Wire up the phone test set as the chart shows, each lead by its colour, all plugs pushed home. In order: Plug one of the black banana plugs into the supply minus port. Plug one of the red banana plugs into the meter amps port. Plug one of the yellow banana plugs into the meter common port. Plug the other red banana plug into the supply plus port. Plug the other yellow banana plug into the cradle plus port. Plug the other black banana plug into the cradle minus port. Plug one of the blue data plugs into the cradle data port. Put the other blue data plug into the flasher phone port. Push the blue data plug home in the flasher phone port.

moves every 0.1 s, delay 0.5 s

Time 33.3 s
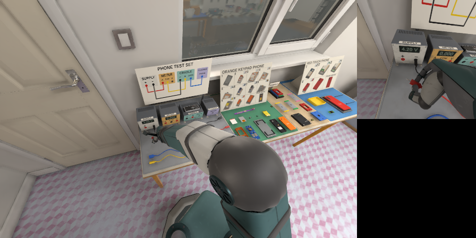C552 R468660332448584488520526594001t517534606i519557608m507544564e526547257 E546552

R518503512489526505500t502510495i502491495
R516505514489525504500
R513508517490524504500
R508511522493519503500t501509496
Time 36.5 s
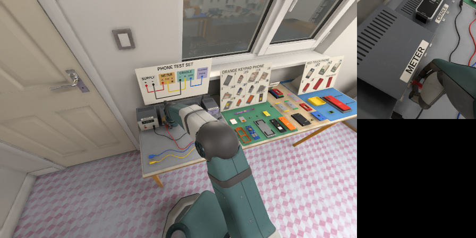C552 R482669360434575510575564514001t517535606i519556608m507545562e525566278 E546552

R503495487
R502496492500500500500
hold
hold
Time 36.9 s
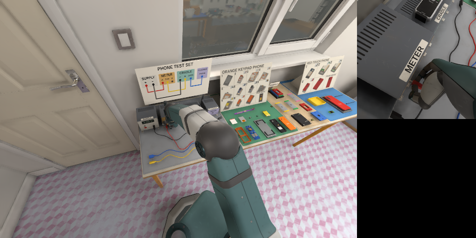C552 R482669358434575510575564514001t518534607i519556608m507545562e526564277 E546552

hold
R499504504501501501500
R498508508502503501500
R497507511
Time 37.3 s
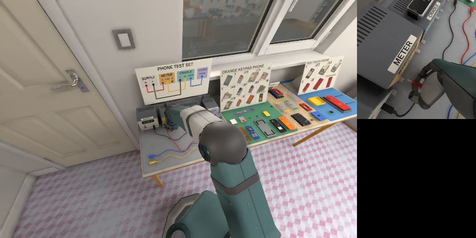C552 R483668354434575510575564514001t518534607i519556608m507545562e526561274 E546552

R497504511501501501500
R497501509
R498501507
R499500505
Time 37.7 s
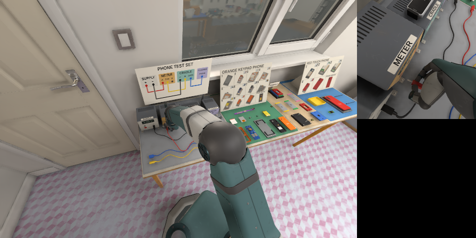C552 R483669355434574511575565513001t518534607i519556608m507545562e526562275 E546552

R499499505
R499499505t502506497i501495497
R499500504i501494497
R499500503t502507497i501493497
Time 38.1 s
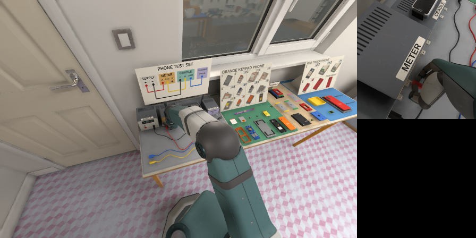C552 R482671360434574513575565513001t517534607i519556608m507545562e525566278 E546552

R499500502t502508497i501492496
Rt502509496
Ri502491495
hold
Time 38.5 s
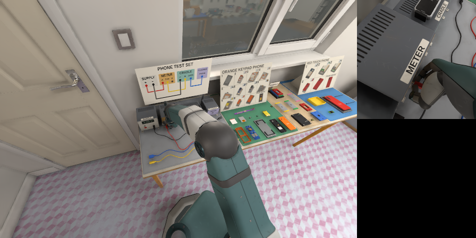C552 R482670361434574513575565513001t517535606i519556607m507545562e525566278 E546552

R500499499500502501500
R500498496501504501500
R501497492501505502500
R503495488501505502500t502506498i501494497
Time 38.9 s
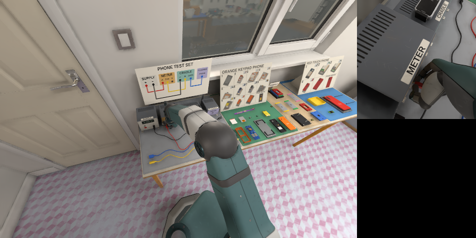C552 R482670362434574513575565513001t517535606i519556608m507545562e525567279 E546552

R503494488t501504499i500496498
R503495490
hold
R500499498499500500500
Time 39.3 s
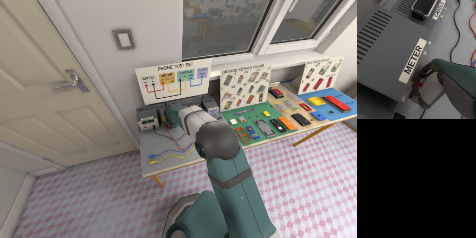C552 R482670360433572517574566511001t517535606i519556607m507545562e525565278 E546552

hold
hold
R501495494500498500500
R502491488501496500500
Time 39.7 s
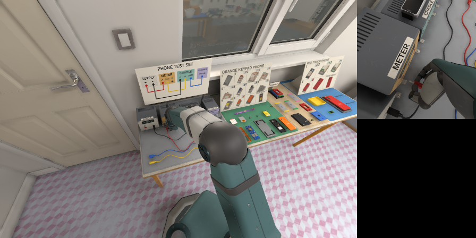C552 R483668356433571520574567509001t518534607i519556608m507545562e526561274 E546552

R501491487503493500500
R498494488504490499500
R496497489505487499500
R494498490506485499500
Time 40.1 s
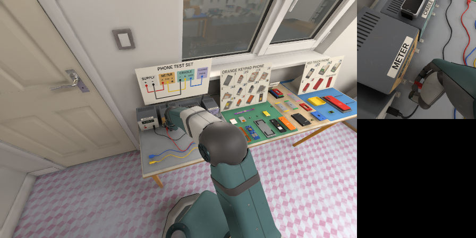C552 R483668356433572519574567508001t518534607i519556608m507545562e526561274 E546552

R493499491506484498500
R493500492507483498500
R493501492508483498500
R492500492508483498500
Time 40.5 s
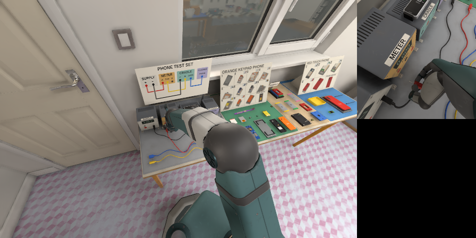C552 R482664350431571514573566520001t518534607i519556608m507545562e527556270 E546552

R491500492508483497500
R492500492507483497500
R492500492508484497500
R492500492508484497500
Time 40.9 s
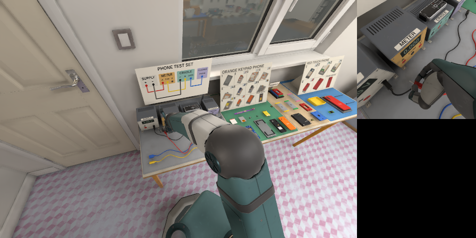C552 R479664346431573504566560544001t518534607i519556608m507545562e527554267 E546552

R491500492508484497500
R491500491508484496500
R492500491509484496500
R492500492509484496500
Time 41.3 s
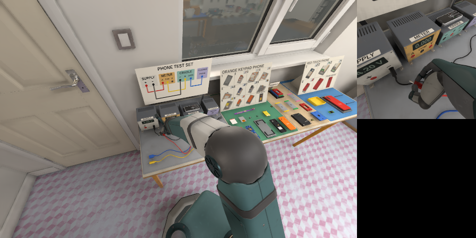C552 R476665342435576495553549569001t518534607i519556608m507545562e527552265 E546552

R491500492509484496500
R491500491509484496500
R491500490509484496500
R491500491510485496500
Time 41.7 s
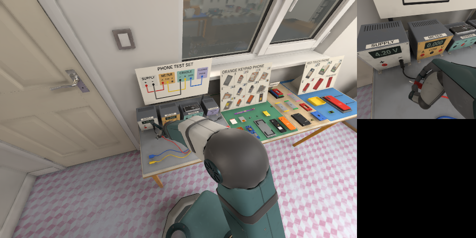C552 R472665338442581489536537586001t518534607i519556608m507545562e526551263 E546552

R491501491510485496500
R491502491509485495500
R492504491509486495500
R493508492508488496500
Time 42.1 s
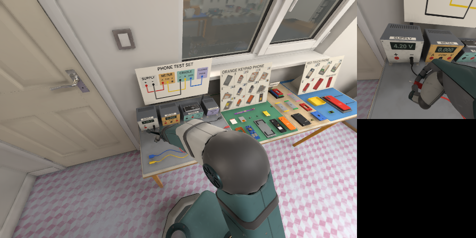C552 R469665335450586488518524595001t518534607i519556608m507545562e525551262 E546552

R494514494506491497500
R496520496503495499500
R498518498501498500500
R500514499
